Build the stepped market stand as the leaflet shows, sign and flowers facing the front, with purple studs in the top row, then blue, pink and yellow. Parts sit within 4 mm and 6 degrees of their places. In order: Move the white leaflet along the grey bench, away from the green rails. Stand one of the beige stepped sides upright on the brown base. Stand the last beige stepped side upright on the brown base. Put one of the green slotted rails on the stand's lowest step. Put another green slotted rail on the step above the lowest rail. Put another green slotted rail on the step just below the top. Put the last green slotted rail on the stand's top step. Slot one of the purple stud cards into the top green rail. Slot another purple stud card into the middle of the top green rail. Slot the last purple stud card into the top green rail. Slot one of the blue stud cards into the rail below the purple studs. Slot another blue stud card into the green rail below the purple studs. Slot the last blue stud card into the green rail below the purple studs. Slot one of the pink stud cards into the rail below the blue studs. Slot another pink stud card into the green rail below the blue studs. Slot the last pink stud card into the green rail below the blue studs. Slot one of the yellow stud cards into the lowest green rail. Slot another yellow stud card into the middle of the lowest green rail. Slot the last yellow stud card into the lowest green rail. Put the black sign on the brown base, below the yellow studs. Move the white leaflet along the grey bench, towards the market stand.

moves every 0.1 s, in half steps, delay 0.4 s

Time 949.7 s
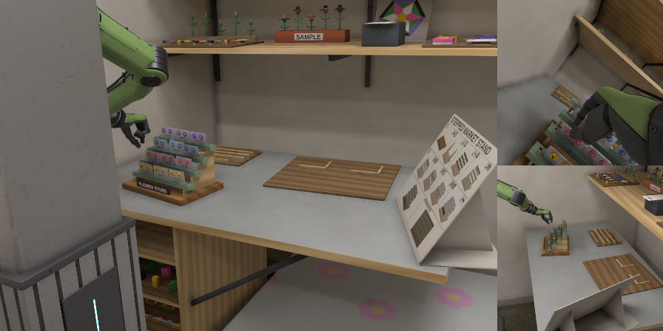C517 R407595643523592531545462580000t520534625i521557625m506534578r490533567e437526567

R500456500e500458500
R500470500e498468498
hold
hold
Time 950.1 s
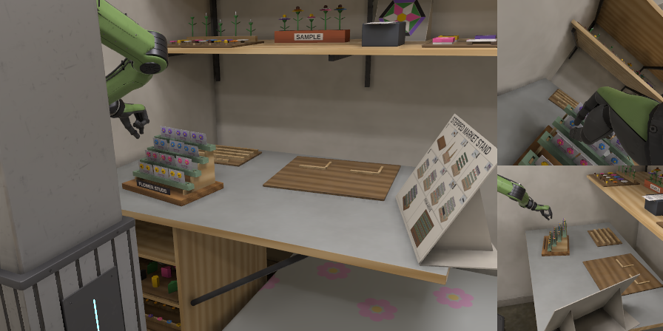C517 R407585643523592532545461581000t520534625i521557625m506534578r490533567e437517567

R502504500
R511516492501502504500
R523528483499506506500
R547530482501508506500
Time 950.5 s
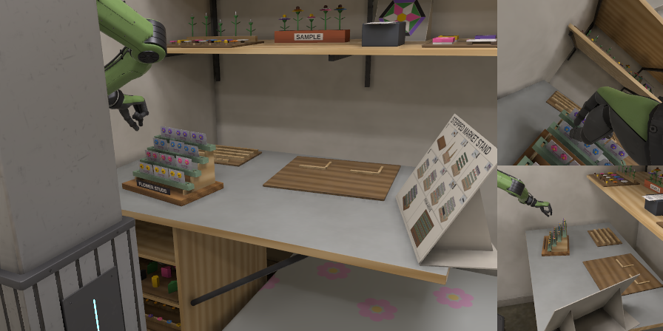C517 R407580643523592531545462581000t520534625i521557625m506534578r490533567e437510567

R573524485505510503500
R593510497510512498500
R600496508511512496500
R582494514509510494500
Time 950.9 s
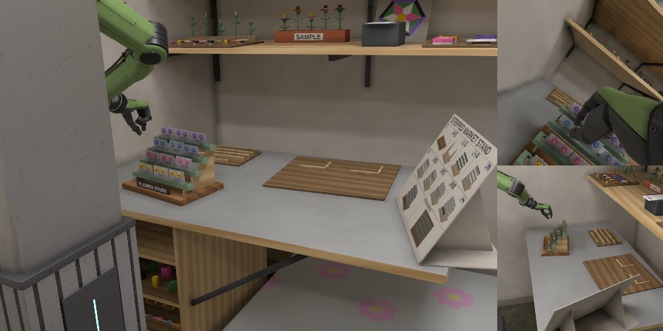C517 R411585641521593530548463580000t520534625i521557625m506534578r490533567e438511565

R560500514505508495500
R533508510500504498500
R513516504496502501500
hold
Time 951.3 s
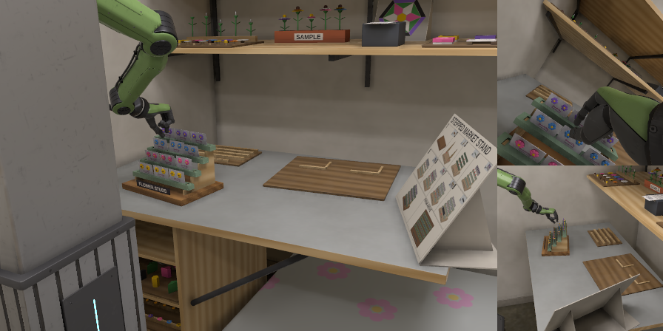C517 R431586641525590535554457573000t520534625i521557625m506534578r490533567e444506565

hold
hold
hold
hold
